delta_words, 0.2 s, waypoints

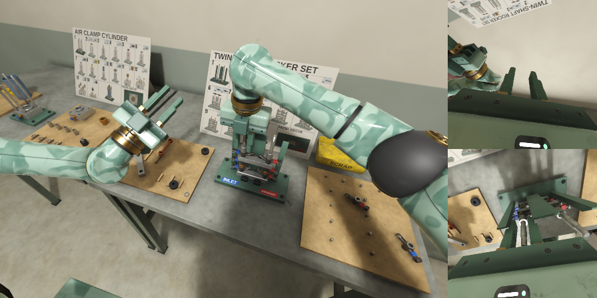R 52 373 369, 1 100 0, 93 -1 -36, 23. L -122 245 402, 63 -37 68, -76 -50 42, 30. Base. Camera 523, 0 72 69, 100 0 0

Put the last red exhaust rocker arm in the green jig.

R up 4 near 1 tipaway 0 L right 0 B500500500
